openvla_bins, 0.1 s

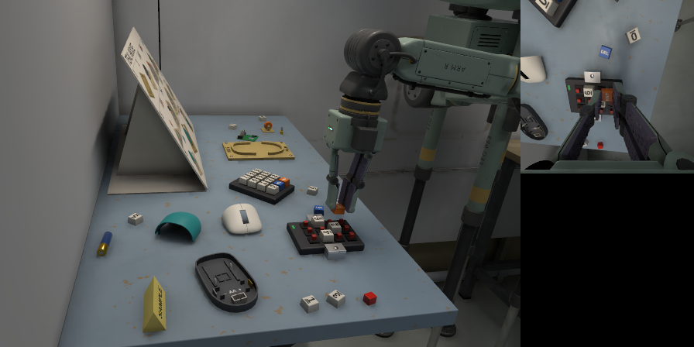R 137 43 741, -14 94 33, 96 5 26, 16. Base. Camera 396, 7 -91 -41

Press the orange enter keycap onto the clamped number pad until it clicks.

129 129 127 132 130 126 18 128 128 128
